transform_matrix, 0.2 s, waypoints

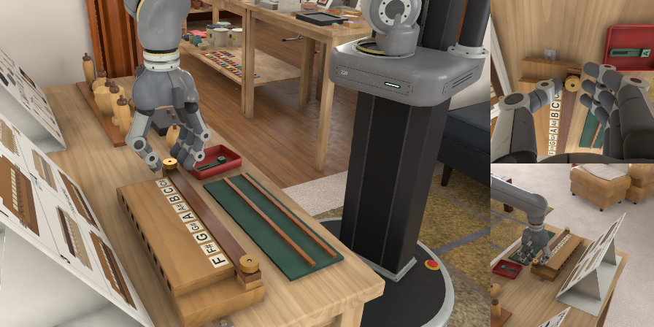R 653 -101 80, 0 0 -100, -98 20 0, 32, tips 0 -28 176, 30 26 178, 0 26 178, -30 26 178. Camera 1088 528 476, -63 -62 -48, -71 71 1
matrix: -0.202 -0.979 0.000 0.653 -0.979 0.202 -0.004 -0.101 0.004 -0.001 -1.000 0.080; gripper: 0.032; thumb: 0.000 -0.028 0.176; index: 0.030 0.026 0.178; middle: 0.000 0.026 0.178; ring: -0.030 0.026 0.178

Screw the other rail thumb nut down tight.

matrix: -0.213 -0.977 0.003 0.653 -0.977 0.213 -0.003 -0.101 0.002 -0.004 -1.000 0.079; gripper: 0.030; thumb: 0.000 -0.027 0.175; index: 0.030 0.024 0.178; middle: 0.000 0.024 0.178; ring: -0.030 0.024 0.178
